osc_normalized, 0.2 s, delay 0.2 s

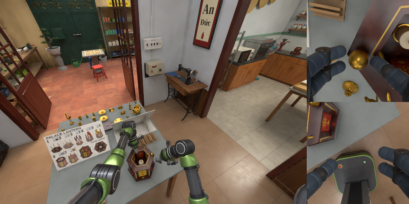R 463 -129 1096, 17 -2 -99, -9 -100 0, 53, tips 0 -36 145, 12 35 146, -12 34 146. L 644 86 985, 19 9 -98, -88 -42 -21, 31, tips 0 25 145, 12 -23 147, -12 -23 147. Base. Head -6 38. Camera 121 -10 1841, 78 -9 -62, -11 -99 0

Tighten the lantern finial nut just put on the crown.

[0.000, 0.000, 0.000, 0.000, 0.000, 0.000, 0.15, 0.000, 0.000, 0.000, 0.000, 0.000, 0.000, 0.000, 0.000, 0.000, 0.007, 0.001, -0.001, 0.003, 0.005, 0.693, 0.51, 0.000, 0.000, 0.000, 0.000, 0.000, 0.000, 0.000, 0.000, 0.000, 0.000, 0.000, 0.000, 0.000, 0.000]
